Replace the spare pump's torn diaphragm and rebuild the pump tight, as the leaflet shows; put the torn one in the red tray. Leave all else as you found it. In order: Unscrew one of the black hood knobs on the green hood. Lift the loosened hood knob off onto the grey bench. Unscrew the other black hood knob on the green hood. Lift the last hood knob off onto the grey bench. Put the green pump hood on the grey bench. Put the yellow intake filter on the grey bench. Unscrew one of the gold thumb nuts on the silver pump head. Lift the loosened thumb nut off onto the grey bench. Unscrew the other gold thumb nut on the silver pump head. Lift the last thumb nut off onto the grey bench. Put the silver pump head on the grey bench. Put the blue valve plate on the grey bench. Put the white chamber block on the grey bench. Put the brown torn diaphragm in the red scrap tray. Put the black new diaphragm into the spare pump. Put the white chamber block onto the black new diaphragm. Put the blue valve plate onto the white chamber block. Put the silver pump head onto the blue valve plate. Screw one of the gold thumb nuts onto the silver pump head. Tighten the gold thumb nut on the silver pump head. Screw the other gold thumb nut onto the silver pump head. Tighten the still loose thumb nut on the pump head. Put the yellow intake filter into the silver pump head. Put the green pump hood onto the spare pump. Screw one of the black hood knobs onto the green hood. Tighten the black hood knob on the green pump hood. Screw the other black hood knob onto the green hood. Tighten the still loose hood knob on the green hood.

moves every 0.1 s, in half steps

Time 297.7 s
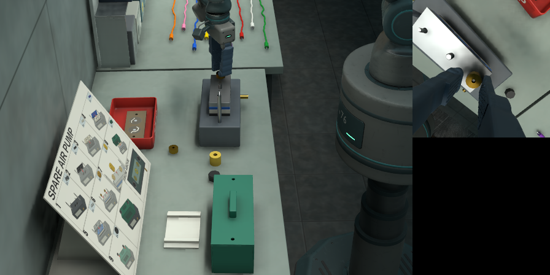C537 R502748660500600501453499588029e566614648

R480466468500452500500
R470482446500420500500
R461494430500398500500
R459498422500388500500
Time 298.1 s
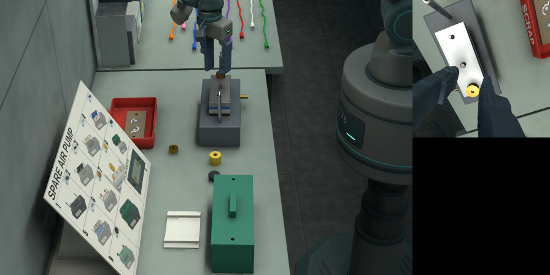C537 R495744650500600501416499554036e565614644

R458498421500384500500
R458498421498382501500
R456498421498382501500
R456498421498382501500
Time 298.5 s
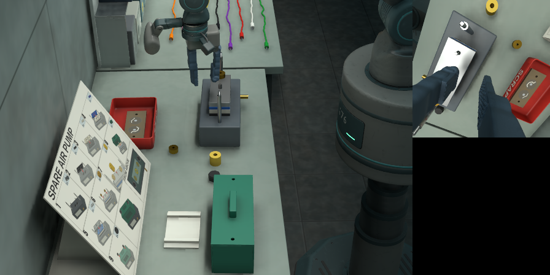C537 R486744633500600501404500473036e560618636

R456512421498382501500
R456540421498382501500
R457570423498386501500
R458594427498390501500
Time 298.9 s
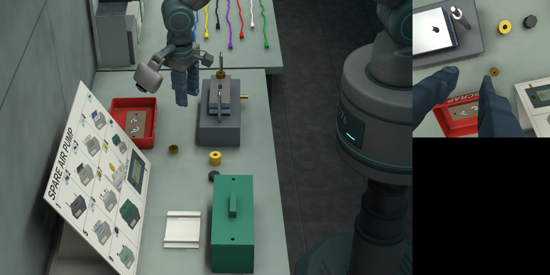C537 R477752617500600501456501410036e550627628

R466600439498406501500
R477590457498434501500
R489566476499464502500
R498542492
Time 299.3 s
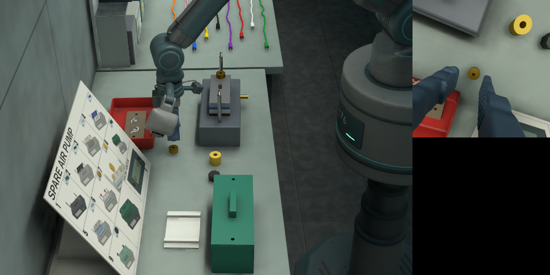C537 R471771607500600501506501400036e540641622

R502522499
R502508501
hold
R502498501500500500500
hold
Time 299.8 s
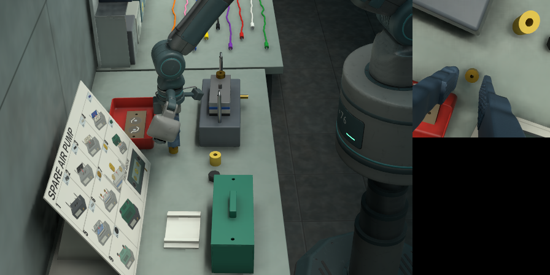C537 R471774607500600500507500400036e539643621

R502510501
R500530500500502500500
R500542500500504500500
R501540502
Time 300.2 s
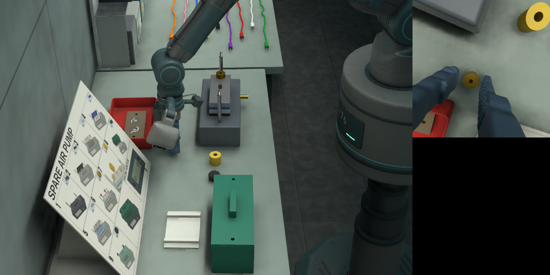C537 R471781607500600500505500400036e536646621

R501526504
R502512506
R502504506
hold
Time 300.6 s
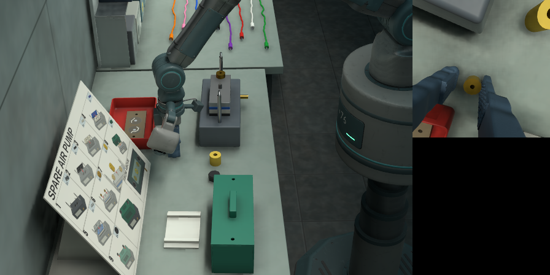C537 R471784608500600500505500400036e535649621

hold
R502498499500500500464
hold
hold
hold
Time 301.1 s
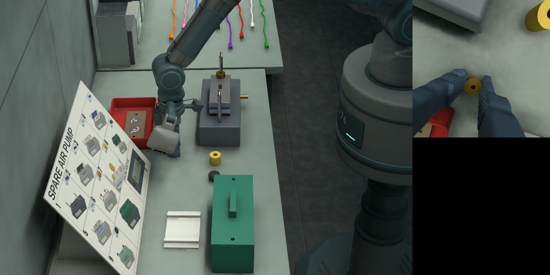C537 R471784608500600500505500400023e535649621

hold
hold
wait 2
R508474506500484500500
R516448512500462500500
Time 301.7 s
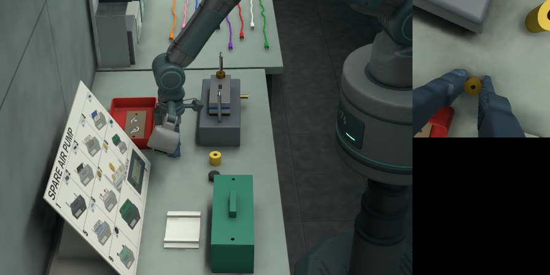C537 R471783608500600500509500400023e536648622

R529416521500432500500
R539396528500406500500
R546384535500390500500
R548382536501386498500
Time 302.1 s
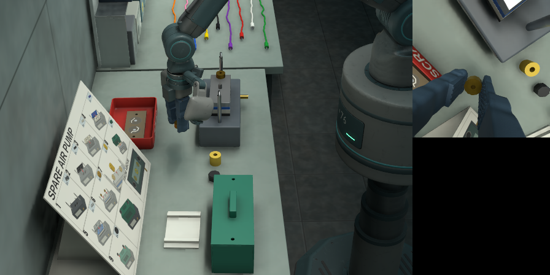C537 R478763614498600500565501424023e547631626

R550384535501384498500
R547384534501384498500
R548388536501384498500
R548394536501384498500
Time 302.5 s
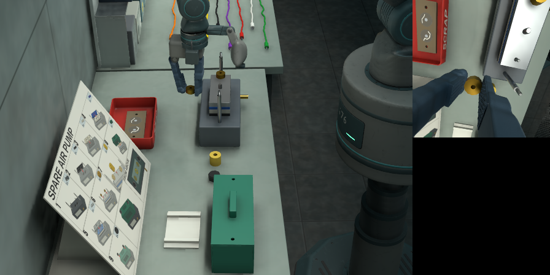C537 R487740621499600500600501498023e563616631

R550422535502382499500
R548452536502382499500
R547490534502384499500
R545520533502390499500
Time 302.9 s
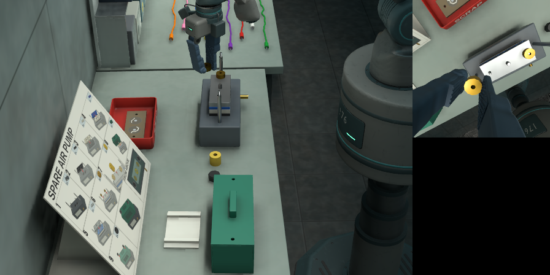C537 R497729628499600500568501573023e575609635

R537554527502408499500
R529576521502432499500
R516578512502462499500
R507564504
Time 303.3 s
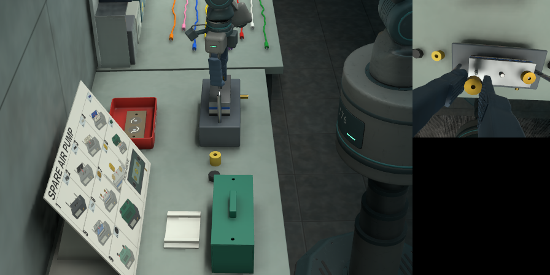C537 R502743633500600500524500597023e570611636

R504542499
R504524499
R502508499501498502500
hold
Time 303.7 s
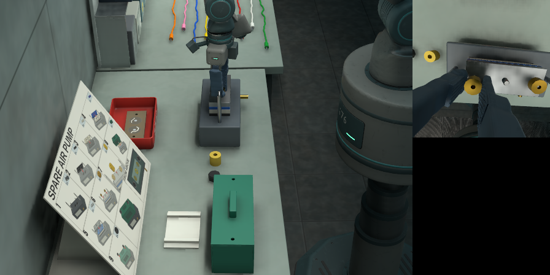C537 R503750633500600501522499597023e566614636

R502498499500500500500
hold
hold
R502500499
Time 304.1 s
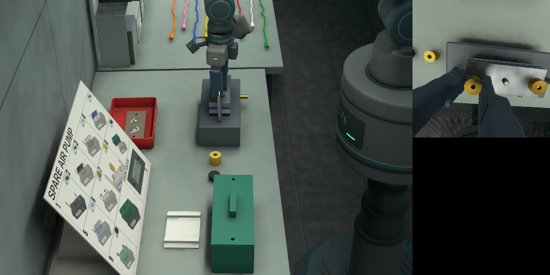C537 R503750633500600501522499597023e566614636

R502502499
R502508499
R502510499
hold
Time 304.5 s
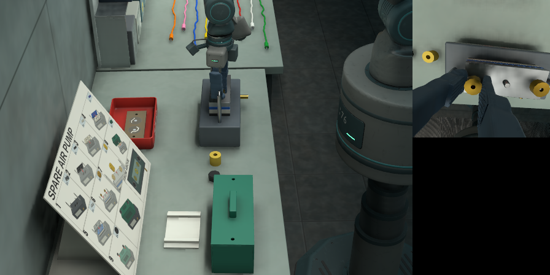C537 R502752633500600501522499597023e565615636

hold
hold
R504500501
R502504499
R502506499
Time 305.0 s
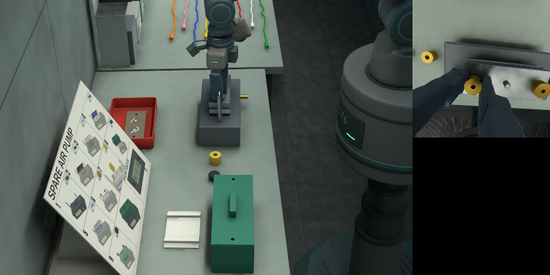C537 R502753633500600501523499597023e564615636

R504504499500508500500
R508502498498546501500
R512502497498588501500
R512502492501614502500
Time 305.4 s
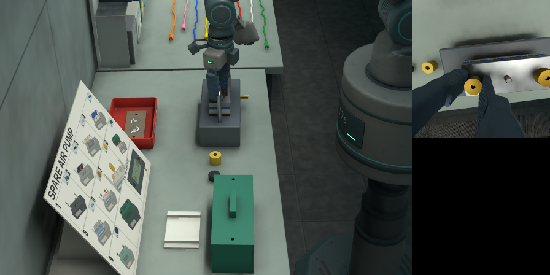C537 R503753633500600501551500586023e564615636

R512502490500622500500
R509502489498624501500
R507502488498624501500
R504502486498624501500
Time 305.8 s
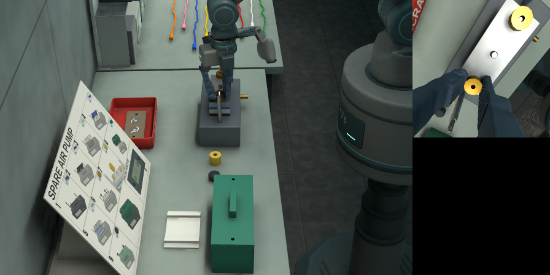C537 R505753631500600501599500515023e565615635

R502502485499624502500
R498502486499624502500
R496502487499624502500
R493502490501624502500
